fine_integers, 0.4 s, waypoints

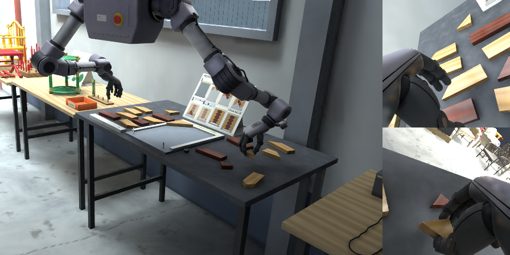R 204 -535 71, -5 5 -100, -67 74 7, 23, tips 15 28 124, 22 67 125, 5 65 125, -12 41 57, -27 39 52. L 290 328 145, 0 0 -100, -100 0 0, 60, tips 15 -9 124, 24 -84 125, 5 -84 125, -14 -85 122, -36 -85 110. Base. Camera -1140 -1035 613, 82 49 -30, 53 -85 7
20442,-53485,7077,11207,-29050,-992,2306,1487,2785,12393,2223,6670,12513,500,6512,12508,-1162,4141,5690,-2748,3903,5235,28995,32788,14459,-22211,22211,2,6000,1517,-908,12420,2388,-8419,12540,500,-8397,12526,-1418,-8491,12171,-3601,-8493,10959,0,0,0

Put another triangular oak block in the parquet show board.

20705,-53402,7532,11833,-28786,-982,889,1587,3985,12093,2124,5981,12323,500,5813,12281,-1162,4241,5590,-2756,4037,5071,28980,32763,14424,-22218,22210,1,6000,1468,-960,12389,2370,-8425,12537,500,-8441,12526,-1411,-8520,12171,-3641,-8443,10891,-6,35,0
